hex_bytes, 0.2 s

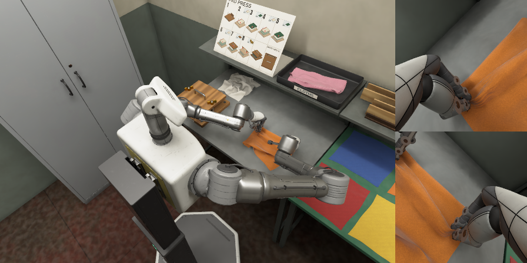R 319 1246 855, 0 100 0, 54 0 84, 0, tips 17 41 135, 26 53 135, 6 52 134, -11 46 61. L 188 1248 1028, -1 100 0, -87 -1 -50, 0, tips 17 -38 134, 25 -49 134, 6 -51 135, -11 -46 61. Base. Camera 2050, -10 76 64, 99 14 0

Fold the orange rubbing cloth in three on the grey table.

800800800800800800C577D96A583381792B81B80D913819800809847800800800800800800C337DB93C83D80C6FA80F7F96D582880081A833800800800
